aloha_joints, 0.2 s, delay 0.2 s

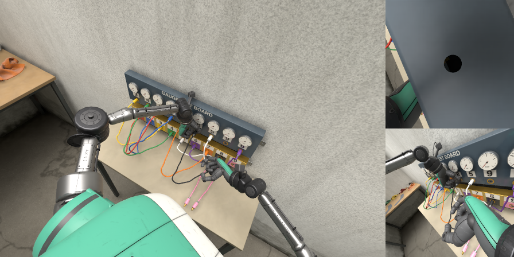R joints 60 44 -68 113 92 -38 51, 399 77 266, -46 75 -47, 88 45 -14, 15, tips 17 26 106, 17 69 108, 6 43 74, -10 41 66, -21 39 60. L joints 102 46 -106 84 95 -68 141, 591 194 216, 29 -66 -69, 6 -71 70, 3, tips 15 -35 105, 19 -61 108, 7 -44 65, -10 -42 58, -22 -41 52. Torso joints 321. Base. Camera 45 -27 967, 58 26 -77, 50 -86 8
[1.784, 0.806, -1.858, 1.466, 1.659, -1.193, 2.458, 0.03, 0.015, -0.035, 0.105, 0.019, -0.061, 0.108, 0.007, -0.044, 0.065, -0.010, -0.042, 0.058, -0.022, -0.041, 0.052, 1.055, 0.760, -1.182, 1.964, 1.611, -0.664, 0.898, 0.16, 0.017, 0.026, 0.106, 0.017, 0.069, 0.108, 0.006, 0.043, 0.074, -0.010, 0.041, 0.066, -0.021, 0.039, 0.060, 0.321, 0.000, 0.000, 0.000]

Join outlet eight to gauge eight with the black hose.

[1.779, 0.800, -1.854, 1.447, 1.663, -1.194, 2.445, 0.00, 0.016, -0.043, 0.102, 0.019, -0.053, 0.105, 0.007, -0.045, 0.063, -0.010, -0.043, 0.056, -0.022, -0.042, 0.051, 1.055, 0.758, -1.182, 1.960, 1.613, -0.665, 0.896, 0.16, 0.017, 0.025, 0.106, 0.017, 0.069, 0.108, 0.006, 0.043, 0.074, -0.010, 0.040, 0.066, -0.022, 0.040, 0.059, 0.321, 0.000, 0.000, 0.000]
